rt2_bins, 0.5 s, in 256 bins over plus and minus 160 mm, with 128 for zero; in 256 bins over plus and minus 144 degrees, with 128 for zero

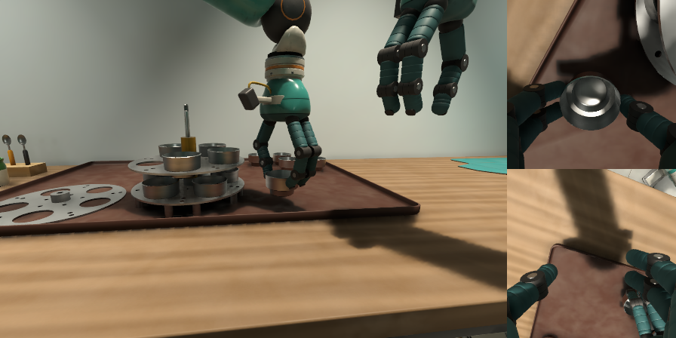R 518 -5 168, 0 1 -100, -83 56 1, 65, tips 0 -42 145, 12 41 146, -12 40 146. L 529 173 57, -1 0 -100, 42 91 -1, 47, tips 0 32 145, 12 -32 146, -12 -33 146. Base. Head 27 13. Camera 177 43 150, 87 45 -22, 46 -89 0

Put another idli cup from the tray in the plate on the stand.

0 128 128 128 128 128 128 122 128 128 128 128 128 128 128 128 128 88 167 195 128 128 123 189 128 128 128 128 128 128 128 128 128 128 128 128 128 128
